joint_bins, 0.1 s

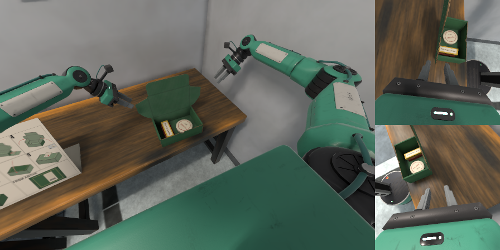R joints 79 63 -80 68 123 -78 -77, 671 -460 1007, 13 62 -78, 97 -23 -1, 36. L joints 86 31 -91 83 114 -58 -46, 668 26 1008, -1 -62 -78, -100 0 1, 36. Torso joints 662. Base. Head -24 52. Camera 125 -32 1446, 56 -25 -79, -40 -91 0

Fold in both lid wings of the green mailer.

131 122 123 128 132 127 122 82 129 128 128 128 128 127 128 83 126 128 128 128 128 128
